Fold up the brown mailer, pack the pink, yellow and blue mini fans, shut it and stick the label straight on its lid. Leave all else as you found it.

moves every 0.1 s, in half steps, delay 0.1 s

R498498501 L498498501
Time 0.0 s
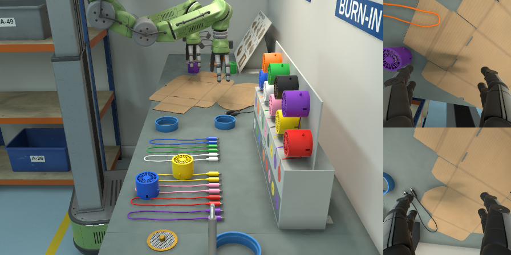C525 R528615631500600500485500599126t518426647i518574647m482574647r482426647e454568616 L500623708500600500515500401126t518574647i518426647m482426647r482574647e425576708

hold
hold
R497500499 L497500499
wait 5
R497498499500498500500 L500498500500498500500t500499500i500501500m500501500r500499500
R494500496503486501500t500506500i500494500m500494500r500506500 L509498501496486501500t500494500i500506500m500506500r500494500
R490502491506474504500t500512500i500489500m500489500r500511500 L517498505492472503500t500488500i500512500m500512500r500488500
R489502487508466504500t500511500i500489500m500489500r500511500 L523496507493466505500t500489500i500512500m500512500r500488500
R491502486508466504500t500509499i500489499m500489499r500510499 L523496507493464505500t500491500i500511500m500511500r500489500
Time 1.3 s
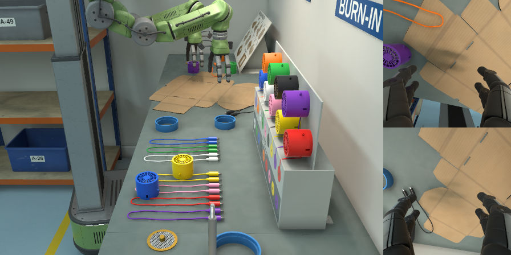C525 R527615630498600502473497596114t518435647i518565647m482565647r482435647e454567615 L503623709498600497528497404114t518565647i518435647m482435647r482565647e427576708

R489504487508466504500t500506500i500489500m500489500r500511500 L523496505493464505500t500494500i500511500m500511500r500489500
R489502487508466504500t500505500i500489500m500489500r500511500 L521498505493466505500t500495500i500511500m500511500r500489500
R489502487508466504500t500506500i500488500m500488500r500512500 L522496507494466506500t500495500i500511500m500511500r500489500
R489502487510466503500t500507500i500489500m500489500r500511500 L521496505492466507500t500493499i500510498m500510498r500490498
R489502487510466503500t500508500i500496500m500496500r500504500 L523496507492464507500t500492500i500504500m500504500r500496500
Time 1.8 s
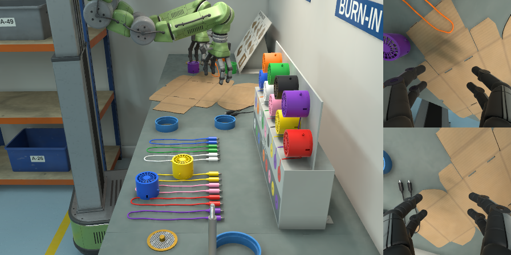C525 R525616627493599508445489583087t518445647i518549647m482549647r482451647e453566613 L509622710495599490557494418088t518555647i518451647m482451647r482549647e436575710

R487504488509468501500t500508500i500496500m500496500r500504500 L521496505494464508500t500491500i500504499m500504499r500496499
R487502488509468501500t500505500i500499500m500499500r500501500 L522496507494466508500t500498500i500504500m500504500r500496500
R487502488511466500500t500503500i500487499m500487499r500513499 L521498505494466508500t500496500i500515498m500515498r500485498
R489502487511466500500t500499500i500499500m500499500r500502500 L523496505494466508500t500501500i500501500m500501500r500499500
R489504487511466500500t500500499i500499500m500499500r500501500 L523496505495466510500t500496499i500497500m500497500r500503500
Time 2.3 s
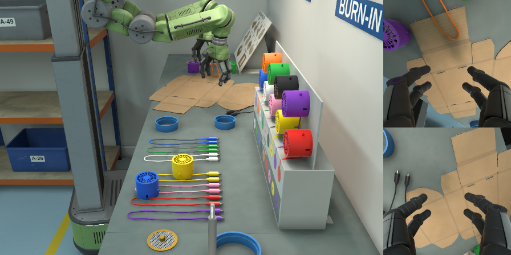C525 R522617624488598515423482561069t518454647i518539646m482539646r482460646e452564612 L515622711492598482580495440068t518546647i518463645m482463645r482537645e444574712

R489504487511468500500t500503500i500505500m500505500r500495500 L523496507495466510500t500491500i500506499m500506499r500494499
R489502487511468500500r500497500 L522496507495466510500t500498500i500497500m500497500r500503500
R489502487512468498500 L521496505496466512500t500500499i500497500m500497500r500503500
R489502487512466498500 L521496505496466512500
R489502487512466498500 L521496505496466512500
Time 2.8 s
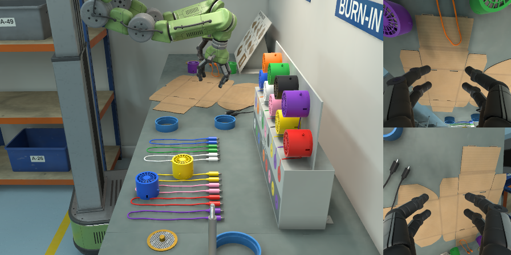C525 R519618621483596521409477534070t518457647i518543646m482543646r482457647e453562610 L521621713488596474594503467068t518543646i518459646m482459646r482541646e452572715

R489502487512468498500 L522496507496466512500
R487504488512468498500 L522496507496468514500
R487504488514468497500 L523496505496468514500
R489502487514468497500 L523496505496468514500
R489502487514468497500 L519496506496470514500
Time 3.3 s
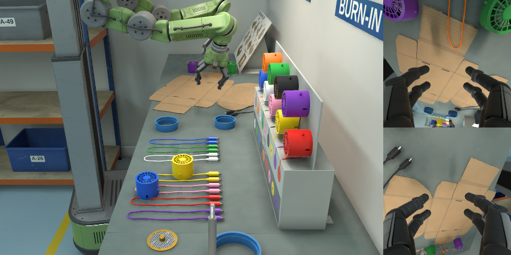C525 R517619617478594526403477503070t518457647i518543646m482543646r482457647e453560608 L528621714485593467599515496070t518543645i518458645m482458645r482543645e461568718

R489502487513468495500 L512496504499480509500
R490504489513472495500
R491502493509482497500
hold
hold
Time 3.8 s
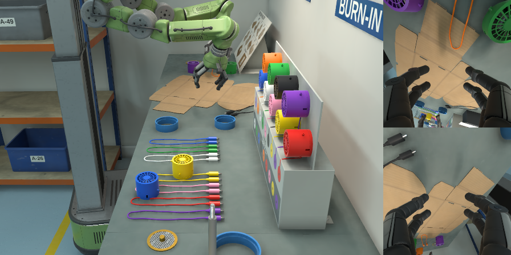C525 R515620615475592530404481478070t518457647i518543646m482543646r482457647e454558606 L530620714484592464598520508070t518543645i518458645m482458645r482543645e464566720

hold
hold
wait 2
L496498499
hold
hold
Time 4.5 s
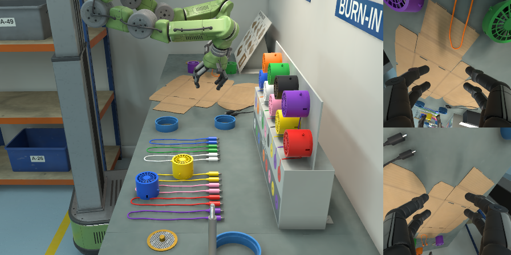C525 R515620615475592530404481479070t518457647i518543646m482543646r482457647e454558606 L530620714484592464598520507070t518543645i518458645m482458645r482543645e464566720

hold
R498502501 L498502501
R498516501e504510501 L498516501e503518501
R497534499e504528501 L498534501e503536501
R496546499e504544501 L496548499e500546500
R498548501e504548501 L498548501e500544500
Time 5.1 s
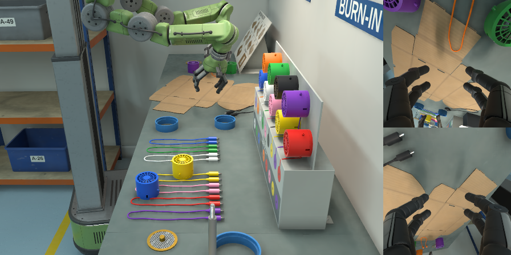C525 R515625615475592530404481479070t518457647i518543646m482543646r482457647e454561606 L530626714484592464598520507070t518543645i518457645m482458645r482543645e464570720

R498544501e504546501 L498544501e503544501
R498530501e504536501 L498530501e503538501
R497512499e504518501
Re504506501
hold
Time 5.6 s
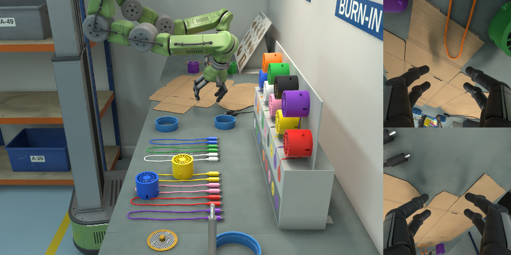C525 R515633615475592530404481479070t518457647i518543646m482543646r482457647e454570606 L530633715484592464598520507070t518543645i518457645m482458645r482543645e464580720

hold
L497500499
R498506501 L497506499
R495524504 L497526499499498498500
R493542505498498501500 L496542501
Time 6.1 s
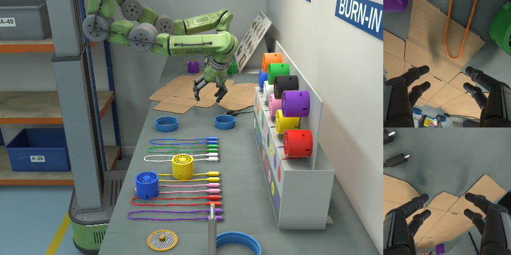C525 R515634615475592530404481479070t518457647i518543646m482543646r482457647e454571606 L530635714484592464598520507070t518543645i518457645m482457645r482543645e464580720

R494546502 L496546501
R498538501500500500500 L496536499500500500500
R498526501 L485530495
R492528503 L473532490t501504501
R487526505t501496501 L472532480t501504502
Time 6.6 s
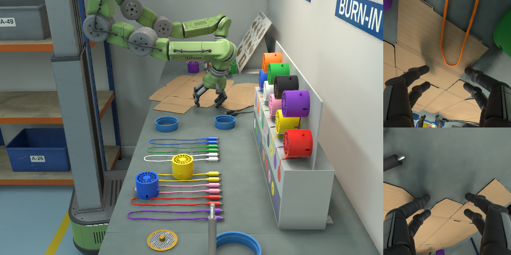C525 R515641615477593530404483478066t518461646i518543646m482543646r482457647e454575606 L529641715488593465598516508069t518542644i518457645m482457645r482543645e463583720

R479524501t501494501 L472530469t501501502
R473524488t501494502 L470530457
R468524475 L469530454t500497503
R467526467t502499502 L469530454t499495503
R469526466 L472530455t499492503
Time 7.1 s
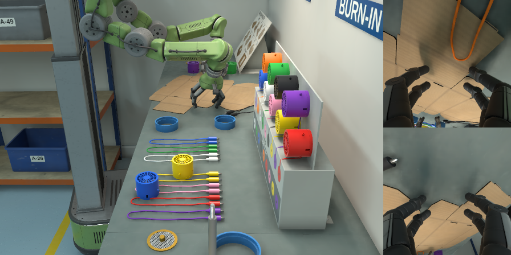C525 R511641613479593530404485477077t516450646i518543646m482543646r482457647e450576606 L526641709491594466599513510077t519550645i518457645m482457645r482543645e457587717

Rt504507502 L477532466t499490502
R487526486t505511501 Lt499488502
R489526493t505513501 Lt499487501
Rt504515501 Lt498486501
R490520497t504515501 L488526483t498485501
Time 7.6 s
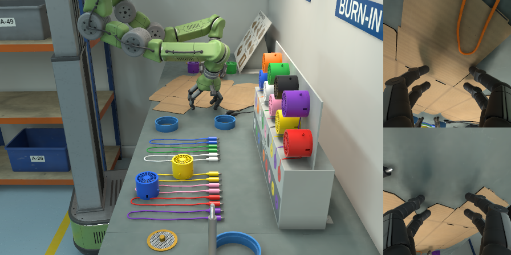C525 R510641610480593530404486476078t517449646i518543646m482543646r482457647e448575606 L524641707492594467599512510076t519549646i518457645m482457645r482543645e454589715

R500500506500504511500t505516501 L499502490t498485501
R510482522501506508500t505516500 L511482496t498484500
R513480542t503511500 L525480498
R511484556t499499500 L529486498t500501499
R504498554t497493500 L519500500t501508500
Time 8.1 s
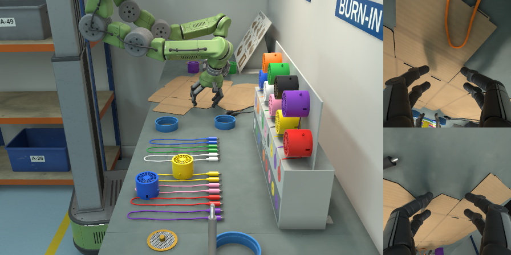C525 R512639616477592531404484479060t522466647i518543646m482543646r482457647e449575606 L528638705485592464598519508060t517533646i518457645m482457645r482543645e460585716

R501504540500500500500t497491500 L513506500t501509500
R498512520 L504512501t501506500
R499516504 L497514497
R498512501 L485510495
R496506501 L477506489
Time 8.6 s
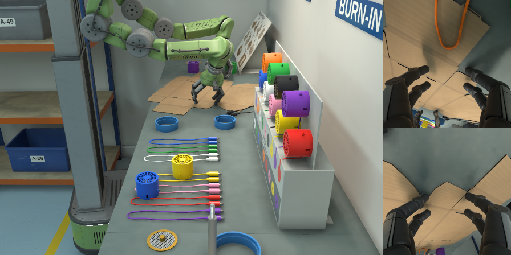C525 R513641623477592531404483479068t519458647i518543646m482543646r482457647e450576609 L531641705485592464598520508069t518542645i518457645m482457645r482543645e464583716

R489504504 L477504483
R484504502t500498500 L479504476
R478504491 L481504471
R475504477 L481504469
R473504471t500501500 L480504467
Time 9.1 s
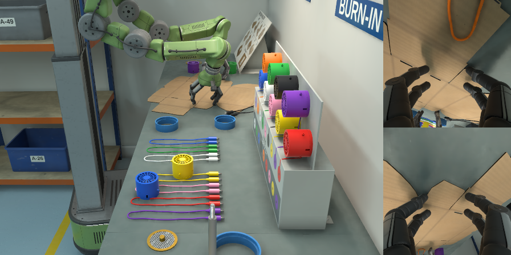C525 R510641622478593531404484479071t518455647i518543646m482543646r482457647e448577609 L526641700486592464598519508070t519544645i518457645m482457645r482543645e459586714

R476504473t500502500 L481504471t500499500
R483504483 L486504479
Rt500503500
hold
R497504499 L495504498t499498500
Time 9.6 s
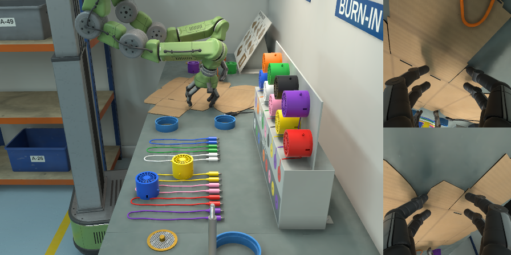C525 R507641618478593531404484479071t518456647i518543646m482543646r482457647e444577608 L524641696486592464598518508071t519544645i518457645m482457645r482543645e456588712

R500504500t500503500 L493504498
R513504502 L487504505
R525504506t501502500 L480504509t500498500
R528502507 L470504512
R523502507t501496500 L464502513499502504500
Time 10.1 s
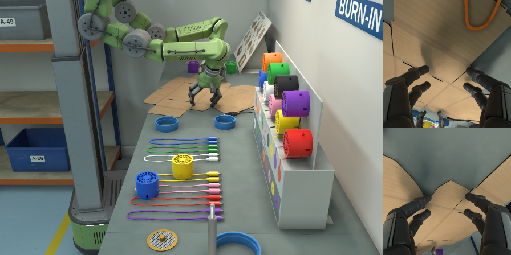C525 R511641619478593531404484479064t518462646i518543646m482543646r482457647e448577608 L522641697486592464598519508071t518544645i518457645m482457645r482543645e455589712

R524502509t500494500 L458502515t501497501
R525502512t500492501 L455502516498500507500
R526502519t500491501 L451502517t501495501
R527502522t500491501 L446504517500500506500t501495500
R526502527t500490501 L445504517500502506500
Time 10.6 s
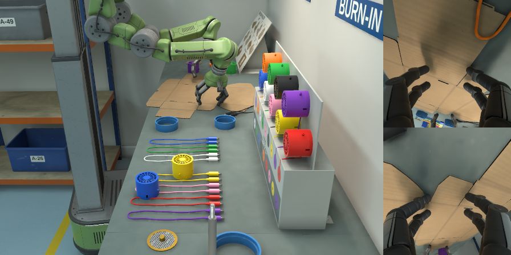C525 R518641622477593530404483479065t519462646i518543646m482543646r482457647e454576608 L512640701483592463598521507071t518544646i518457645m482457645r482543645e447591713

R523502528t500490501 L446504517
R521504529 L448504514498500507500
R518504528t500492501 L448504510
R515504524 L450504507
R512504523t500492500 L455504503499502504500
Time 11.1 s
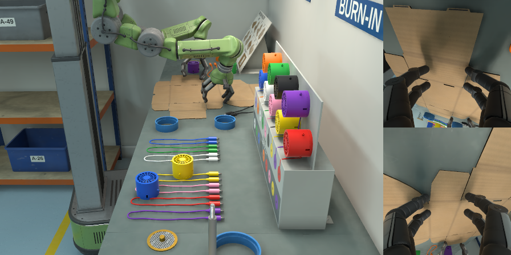C525 R524641628478593530404484479070t518457647i518543646m482543646r482457647e460576610 L499640704481591463597523506069t518542646i518457645m482457645r482543645e437592713

R507506521t500493500 L460504501500502506500
R505506515 L468504500
R501504510 L479504501t500498500
R499502504 L490502501
R496494499t500495500 L497494503
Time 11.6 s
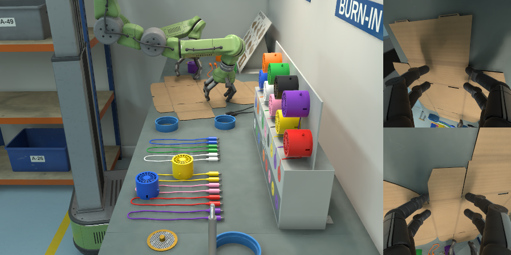C525 R526641632478593530404484479071t519455647i518543646m482543646r482457647e463576611 L492640704479591464597524505070t518543645i518457645m482457645r482543645e430591712

R493482498t500500501i500496500m500496500r500503500 L499480503501498502500t500499500i500503496m500503496r500497496
R491466499t500510500i500491500m500491500r500509500 L494464496506498494500t500501500i500508488m500508488r500492488
R489458506499500498500t500512500i500488500m500488500r500512500e492478503 L488458483512496487500i500511486m500511486r500489486
R488464525494500496500t500511499i500488500m500488500r500512500 L477470470519496481500i500510489m500510489r500490489
R489472548487502492500t500511500i500488500m500488500r500512500 L470486462519496476500i500510495m500510495r500490495
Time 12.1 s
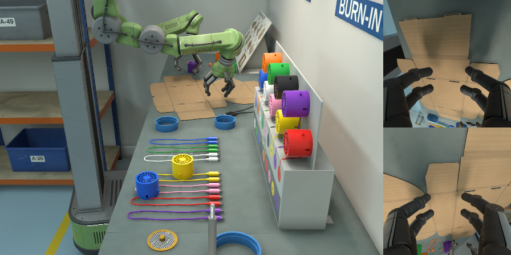C525 R525634633478593530403484479056t518462647i518534647m482534647r482466647e461574611 L491633703485594469598519509059t518542645i518468633m482468633r482532633e427588711

R491488567482502490500t500512500i500488500m500488500r500512500 L467500461519496474500i500510499m500510499r500490499
R495498576480502486500t500512500i500488500m500488500r500512500 L470504462519494474500i500512500m500512500r500488500
R494506580480502486500t500513500i500495500m500495500r500505500 L469508460519494476500t500499501i500499499m500499499r500501499
R496506580480502486500t500506500i500495500m500495500r500506500 L467510459519496474500t500489499i500504495m500504495r500496495
R495506576480502486500t500505500i500496500m500496500 L467512459519496474500t500515501i500504500m500504500r500496500
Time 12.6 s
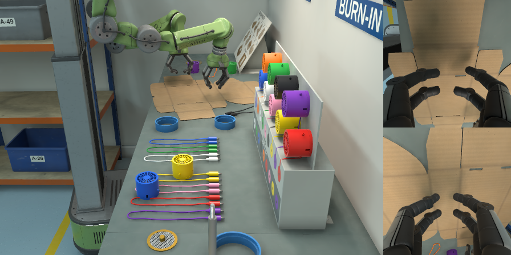C525 R523633651489598514402491483023t518480647i518520647m482520647r482480647e456575619 L484634693507599487599494514048t518542646i518478630m482478630r482522630e408597708

R493508572482502485500t500503499i500494499m500494499r500506499 L467512461519496474500t500514500i500504501m500504501r500496501
R493516560485502488500t500509497i500487496m500487496r500513496 L468516463518496473500t500515500i500502502m500502502r500498502
R497522546488502491500t500503499i500497499m500497499r500504499 L469520466516496473500t500505500i500502501m500502501r500498501
R498528524t500499501i500503501m500503501r500497501 L479528476510498475500
R498526507 L487532486506498481500t500504501i500502499m500502499r500498499
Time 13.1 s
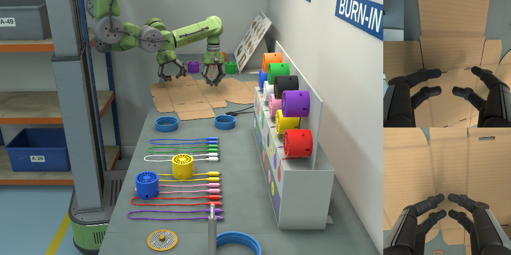C525 R523637666499600500401499485007t518487645i518510645m482510645r482490645e456577627 L477638684531595504594469514057t519555647i518483631m482483631r482517631e393599717

R499516498 L494520494t500497503i500511494m500511494r500489494
L497506497499500496500t500483503i500519488m500519488r500481488
L497500499t500476501i500521486m500521486r500479486
Lt500480500i500514492m500514492r500486492
Lt500489499i500506499m500513493r500487493
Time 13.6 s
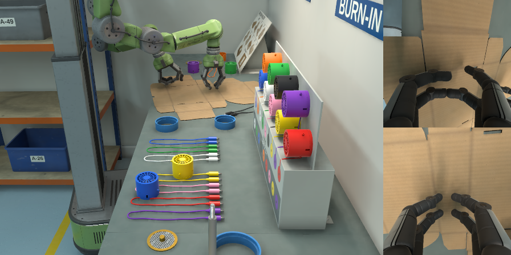C525 R523640666499600500401499485015t518484647i518516646m482516646r482484647e456578628 L476642683537593505592462514020t519538650i518502619m482493625r482507624e390598722

L498490501t500496498i500497507m500508499r500492499
L498476501t500506499i500477521m500489513r500511513
L500472500t500515499i500455526m500469519r500531519
L499474498t500514499i500459519m500462517r500538517
L497482499t500511499i500468509m500470509r500530509
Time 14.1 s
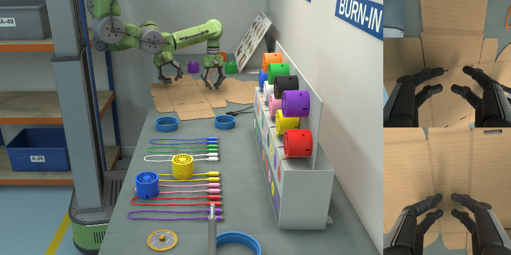C525 R523640666499600500401499485015t518484647i518516646m482516646r482484647e456578628 L476638683537593505592462514049t518541648i518477642m482477642r482523641e390598721

L497488499t500506500i500488500m500488500r500512500
L500492500502500499500t500516499i500503490m500505489r500495489
Lt500508499i500511485m500512485r500488485
L497498499t500499499i500511487m500511487r500489487
Lt500488499i500510493m500510493r500490493
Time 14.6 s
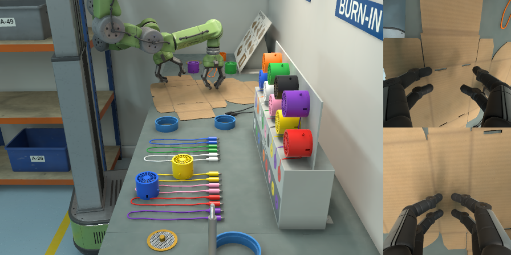C525 R523640666499600500401499485015t518484647i518516646m482516646r482484647e456578628 L476635683537593505592462514075t519557647i518467635m482467635r482533635e391598721

Lt500484494i500510498m500510498r500490498
Lt500486491i500511499m500512499r500488499
Lt500495496i500511500m500510500r500490500
Lt500499498i500505500m500505500r500495500 B497498501
Lt500496495i500504500m500503500r500497500 B487491502
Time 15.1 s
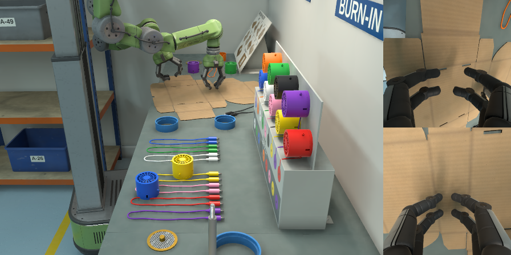C525 R523640666499600500401499485015t518484647i518516646m482516646r482484647e456578628 L476635683537593505592462514042t518540641i518481631m482482630r482518630e391598721

Lt500488490 B474481505
Lt500484491 B463472507
Lt500488495 B457467508
B456467508
Lt500494500 B460470508
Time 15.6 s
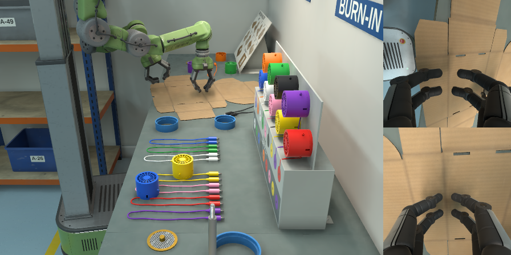C525 R508639654500600500401500483015t518484647i518516646m482516646r482484647e444578616 L460635670538592506591462516024t518523631i518484631m482484630r482516630e378598709

Lt500494500 B469477506
Lt500494500 B483487503
Lt500498499i500503499m500504499r500496499
Lt500499500i500501500m500501500r500499500
Li500499500
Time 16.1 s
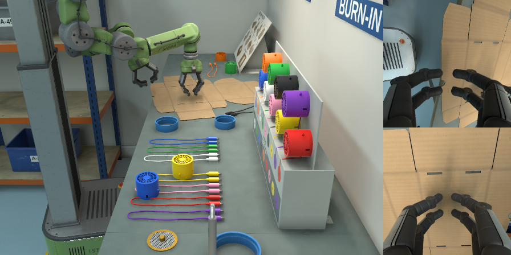C525 R498639645500600500402500482015t518484647i518516646m482516646r482484647e434578605 L451635661538592507591462517016t518517630i518485630m482485630r482515630e365598696

Lr500502501
Li500499500
hold
hold
hold
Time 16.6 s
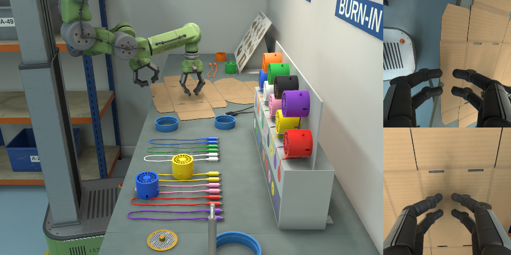C525 R499640646499600500402499482015t518484647i518516646m482516646r482484647e434578606 L451635661537593507591462517017t518516631i518484630m482485630r482516631e365598697

hold
hold
R497510503 L496514501
R494518506499498498500 L495530504
R494524506 L495540504
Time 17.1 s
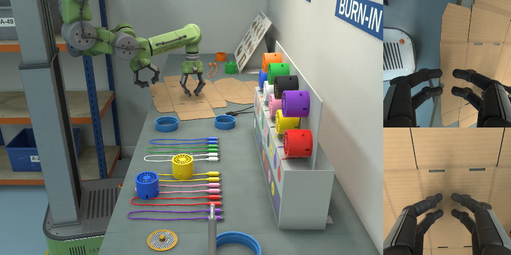C525 R499641647499600500402499482015t518484647i518516646m482516646r482484647e434578606 L451637662537593507591462517017t518516631i518484630m482485630r482516631e365598697

R497520503 L498536505500498500500
R500512500 L499522503
R497512499 L498508501500500500500
hold
hold
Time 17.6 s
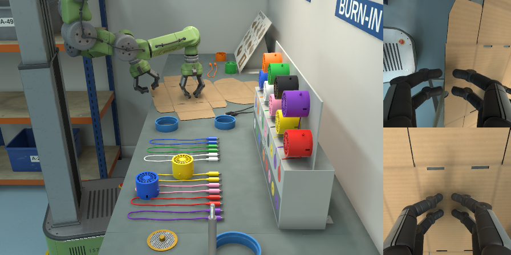C525 R499643648500600500402500481015t519485646i518516646m482516646r482485646e434579606 L451643662537593507591462518017t518516631i518484630m482485630r482516631e363598698

hold
Rm500500501r500498501
Rt500498501i500500501 L503500501
hold
hold
Rm500500501r500498501 L502500499
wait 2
L503520497502498489500
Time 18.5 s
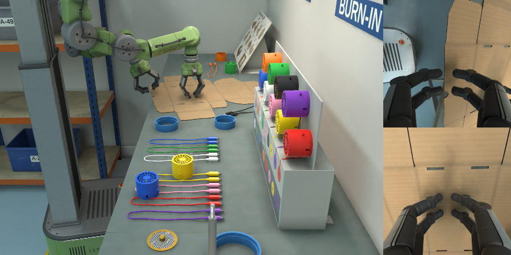C525 R499643647500600500402500481015t519484647i518516647m482516646r482485646e434579606 L451643662537593507591462517017t518516631i518484630m482485630r482516631e363598698

R497510499r500498501 L508538493505498479500
Rt500498500r500497501 L520534497503500484500
Rm500501501 L532512501
Ri500501501 L527492503499500498500
L516480503500500500500i500501500m500501500
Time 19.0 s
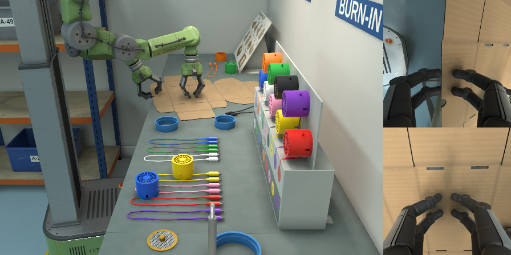C525 R499643648500600500402500481016t519483647i518515647m482515646r482484647e434579606 L455649662546589509587454517018t518516630i518482631m482482631r482516630e363599699

Rt500501500i500502501 L513472502498500507500
Rm500502501 L511468502496500514500
Rm500503501 L515464501496500518500i500503499m500503499
Ri500503501 L517462500496500518500i500504499
Rr500499501 L522464501498500518500m500504498
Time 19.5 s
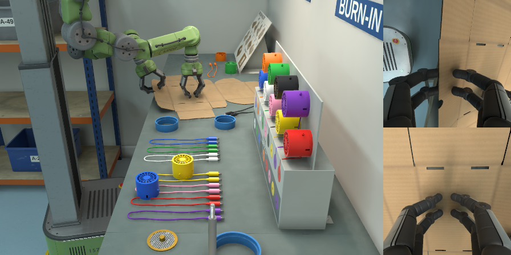C525 R499643648500600500402500481015t519484647i518515646m482514646r482483647e434579606 L458642663537593507591462518019t518516631i518482632m482482632r482516631e367600694

Rm500504501 L526466502497500516500i500505498m500505498
L531472504497500516500
R497512497i500504501m500505501 L534478505497500516500t500497500i500503498m500503498r500497500
Rr500499500 L533486503499500515500t500495500i500501499m500501499r500495500
Rm500504501 L529494505499500515500r500495500
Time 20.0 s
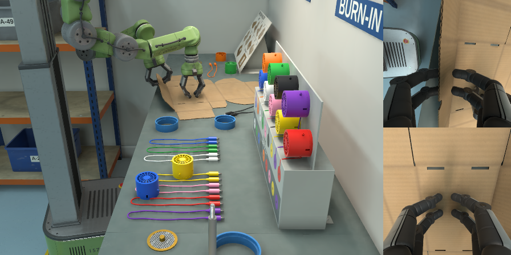C525 R499643648501600500402501481016t519484647i518516646m482516646r482484647e434579606 L464636664524597504595476519016t518515631i518483631m482482631r482515631e380600686

Ri500503501r500499500 L525502504498500513500t500496500r500495500
Rr500500501 L520508504496500514500t500497500i500501500m500501500r500495500
Rm500503502 L513514502496500514500t500497500r500495500
L509514501498500513500t500497500r500495500
L506508498499500509500t500497500m500502499r500496500
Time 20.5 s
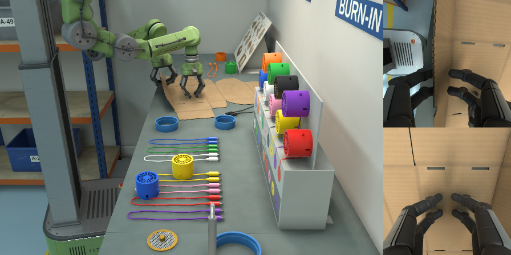C525 R499643648501600500402501481016t519484647i518516646m482517647r482483647e434579606 L469638665512599502597488519012t518509631i518481632m482480632r482508631e390599683

Lt500497500
Ri500502501 L502498499t500497500i500502499
Rm500502501r500501500 Lt500501499i500504498m500504498r500498498
Lt500497496i500512494m500512494r500490494
Lt500492492i500521488m500521488r500483487
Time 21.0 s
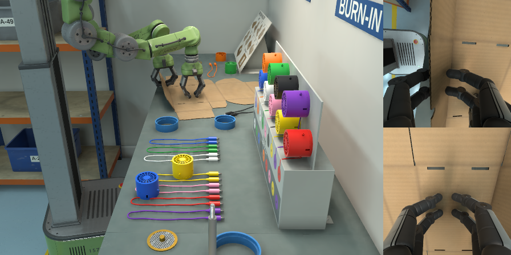C525 R499643648501600500402501481017t519484647i518517647m482516647r482483647e434579606 L469639665509600502598491519009t518506630i518481631m482480632r482504630e392599682

Lt500487490i500525483m500526483r500480483
Lt500491494i500522485m500522485r500481485
Li500521486
Lm500521486
Ri500501501r500502500
hold
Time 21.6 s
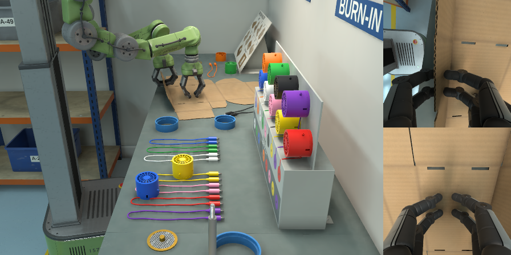C525 R499643648500600500402500481017t519484647i518517647m482516647r482484647e434579606 L469639665509600502598490519000t518502626i518486629m482485630r482501628e392599682

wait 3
Rr500502499 L497498497
hold
hold
R497510497500500500500i500501501r500499500
Rm500502501
R499508496
R515494495500502500500
R540478492500504500500
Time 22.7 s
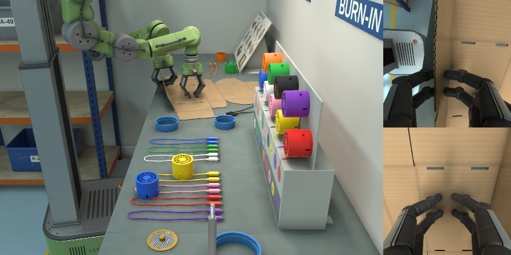C525 R499643648500600500402500481016t519484647i518516647m482516647r482484646e434579606 L469639665509600502598490519000t518502626i518486629m482485630r482501628e392599682

R573472496 L497498499
R597476498i500499499m500499499
R607496497
R604514493 L498500501
R573526491 L498492501499502503500
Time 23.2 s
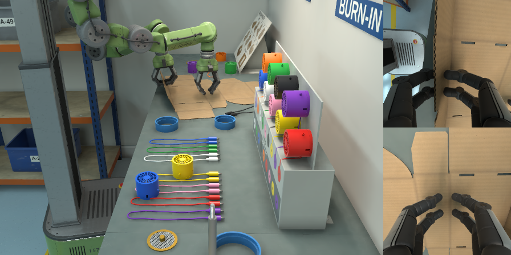C525 R518639647499600500402499483016t519484647i518516647m482517647r482484646e450572611 L469638665509600502598490519000t518501626i518486629m482485629r482501628e392599682

R537526491 L499480498499506503500
R510518492 L499464498500506500500
L502450499501502497500
Rm500499500 L511440500501500496500
R498510494 L520432502
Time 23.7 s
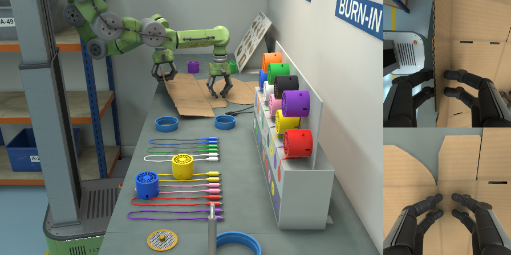C525 R529643646500600500401500483016t518484646i518516646m482516646r482484646e460568613 L470632665511599502598489517000t518501626i518486629m482486629r482502628e394597682

Rm500500501 L527430503501502497500
Ri500499501 L534432505501502497500m500519487r500480483
L541436507501500496500
L548440509
L554446509499502498500
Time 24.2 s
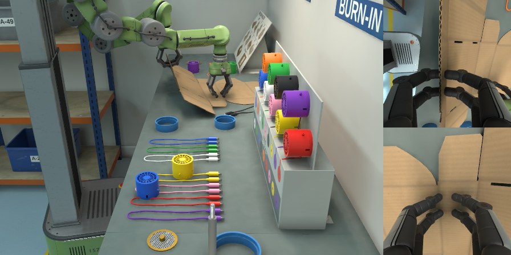C525 R529643646500600500401500483016t518484647i518516646m482516646r482484646e460567613 L477615666515599503597485517000t518502627i518487629m482487629r482502629e402589680

L558454509
Ri500500501 L558464509500500500500
Ri500500501m500500501 L556472510499500503500
Ri500500501 L551480507499500503500
R498506494i500500501m500500501 L547484507499500503500t500491493i500519488m500518489r500479482
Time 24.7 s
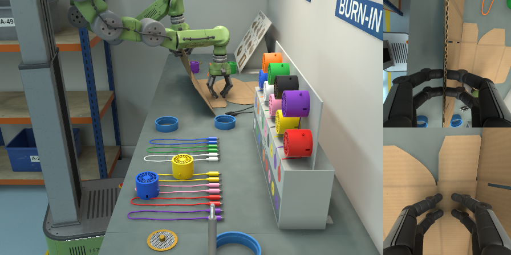C525 R529643646500600500401500483016t518484647i518516646m482516646r482484646e460568613 L491605669513599503598486517000t518502627i518487629m482487629r482502629e416579679

R509486482506500500500 L541490507499500503500
R524462464513500502500i500500501m500501501 L541494507499500503500
R537438447520500504500 L542494504499500504500
R541428435523500505500m500500499 L542490504500500506500
R538422427522500503500i500501500 L541492507498500507500
